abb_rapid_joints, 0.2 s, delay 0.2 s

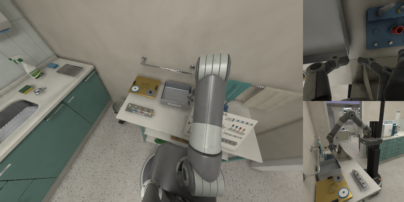R joints -18 47 -27 97 15 50 62, 635 -21 131, 0 0 -100, -14 -99 0, 22, tips 0 -24 157, 30 124 157, 0 21 160, -30 124 157. Torso joints 846. Base. Camera 8 180 904, 54 19 -82, 33 -95 0
MoveAbsJ [-17.8,46.6,-26.6,97.2,15.1,50.0,62.3], vmax, fine, tool0;
g_MoveTo 21.8;
Set_thumb [0.0,-23.9,157.4];
Set_index [30.3,124.3,156.9];
Set_middle [0.0,21.2,160.0];
Set_ring [-30.3,124.3,156.9];
Set_torso [845.7];
Set_base [0.0,0.0,0.0];

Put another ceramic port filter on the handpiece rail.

MoveAbsJ [-7.4,52.5,-26.4,92.3,18.6,49.3,59.2], vmax, fine, tool0;
g_MoveTo 21.7;
Set_thumb [0.0,-24.1,157.5];
Set_index [30.3,123.9,157.4];
Set_middle [0.0,20.5,159.9];
Set_ring [-30.3,123.8,157.4];
